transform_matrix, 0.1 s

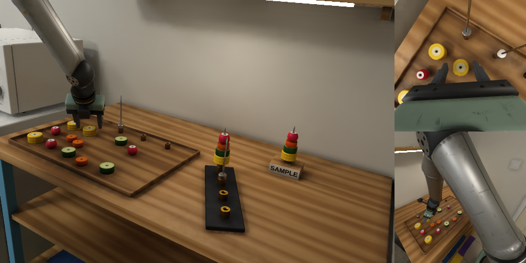R 574 13 44, 40 30 -87, 60 -80 0, 60. Base. Camera -179 -795 454, 82 44 -36, 49 -86 8
matrix: 0.694 0.598 0.401 0.574 0.518 -0.802 0.299 0.013 0.500 0.000 -0.866 0.044; gripper: 0.060
base: 0.000 0.000 0.000

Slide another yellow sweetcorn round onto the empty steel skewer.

matrix: 0.693 0.598 0.402 0.574 0.518 -0.801 0.299 0.013 0.501 0.001 -0.865 0.029
